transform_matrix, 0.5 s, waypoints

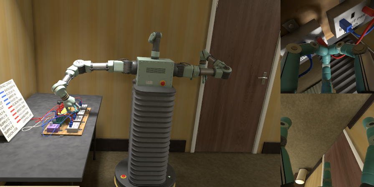R 232 -475 307, 0 0 -100, 100 0 0, 142, tips 0 -82 147, 71 41 147, -71 41 147. L -93 581 84, 36 -45 -82, 93 24 27, 1, tips 0 8 134, 7 -4 130, -7 -7 135. Base. Camera -1733 294 719, 96 -11 -27, -9 -99 7
right matrix: -0.001 1.000 -0.004 0.232 1.000 0.001 0.000 -0.475 0.000 -0.004 -1.000 0.307; gripper: 0.142; thumb: 0.000 -0.082 0.147; index: 0.071 0.041 0.147; middle: -0.071 0.041 0.147
left matrix: -0.075 0.931 0.358 -0.093 0.861 0.242 -0.448 0.581 -0.504 0.274 -0.819 0.084; gripper: 0.001; thumb: 0.000 0.008 0.134; index: 0.007 -0.004 0.130; middle: -0.007 -0.007 0.135
base: 0.000 0.000 0.000

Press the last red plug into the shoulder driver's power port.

right matrix: -0.001 1.000 -0.003 0.232 1.000 0.001 0.000 -0.474 0.000 -0.003 -1.000 0.307
left matrix: -0.144 0.964 0.224 -0.096 0.938 0.205 -0.281 0.587 -0.316 0.169 -0.933 0.080; gripper: 0.000; thumb: 0.000 -0.001 0.128; index: 0.002 -0.001 0.127; middle: 0.004 0.003 0.125
